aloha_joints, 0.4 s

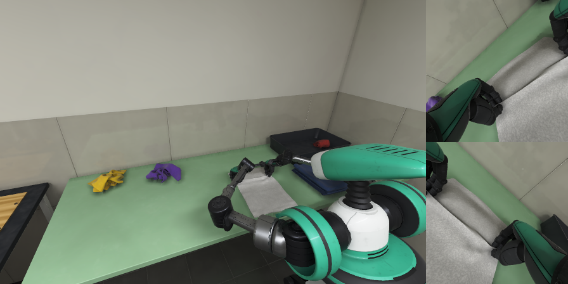R joints 88 35 -73 89 47 -70 51, 666 -104 17, 3 0 -100, 100 7 3, 1, tips 13 39 125, 19 56 126, 4 55 126, -13 54 122, -29 55 110. L joints 87 34 -73 88 46 -70 51, 669 102 16, 3 0 -100, -100 6 -3, 1, tips 17 -44 121, 21 -61 126, 4 -59 124, -13 -57 122, -28 -60 110. Torso joints 144. Base. Camera -198 594 774, 84 -31 -45, -34 -94 1
[1.527, 0.591, -1.276, 1.534, 0.800, -1.226, 0.892, 0.01, 0.017, -0.044, 0.121, 0.021, -0.061, 0.126, 0.004, -0.059, 0.124, -0.013, -0.057, 0.122, -0.028, -0.060, 0.110, 1.528, 0.603, -1.274, 1.547, 0.812, -1.227, 0.883, 0.01, 0.013, 0.039, 0.125, 0.019, 0.056, 0.126, 0.004, 0.055, 0.126, -0.013, 0.054, 0.122, -0.029, 0.055, 0.110, 0.144, 0.000, 0.000, 0.000]

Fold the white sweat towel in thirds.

[1.525, 0.589, -1.278, 1.526, 0.801, -1.225, 0.889, 0.41, 0.015, -0.017, 0.124, 0.021, -0.072, 0.125, 0.004, -0.072, 0.125, -0.013, -0.069, 0.122, -0.028, -0.071, 0.110, 1.525, 0.602, -1.275, 1.542, 0.812, -1.224, 0.880, 0.41, 0.016, 0.018, 0.124, 0.022, 0.073, 0.124, 0.004, 0.074, 0.125, -0.012, 0.069, 0.122, -0.028, 0.071, 0.110, 0.144, 0.000, 0.000, 0.000]
